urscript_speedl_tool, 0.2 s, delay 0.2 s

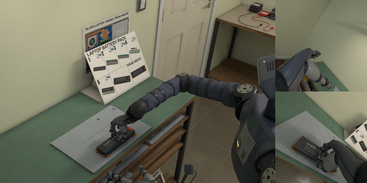R -16 1065 1217, 6 100 -6, -78 9 62, 24, tips 15 27 124, 23 66 125, 6 65 125, -10 40 65, -21 39 59. L 17 798 754, -58 17 80, 81 23 54, 96, tips 15 12 123, 21 -106 124, 4 -106 125, -13 -107 122, -28 -104 102. Camera 1113, 4 55 83, 100 -7 0

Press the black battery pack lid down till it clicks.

speedl(in_tool([-0.002, -0.001, 0.009, 0.00, 0.00, 0.00]), a=5) # right
rq_move(214) # right
set_thumb([-0.006, -0.080, 0.028]) # right
set_index([0.007, 0.053, 0.014]) # right
set_middle([0.000, 0.049, 0.020]) # right
set_ring([0.000, 0.000, 0.011]) # right
set_little([-0.002, -0.004, 0.014]) # right
speedl(in_tool([0.000, 0.000, 0.000, 0.00, 0.00, 0.00]), a=5) # left
rq_move(0) # left
set_thumb([0.000, 0.000, 0.000]) # left
set_index([0.000, 0.000, 0.000]) # left
set_middle([0.000, 0.000, 0.000]) # left
set_ring([0.000, 0.000, 0.000]) # left
set_little([0.000, 0.000, 0.000]) # left
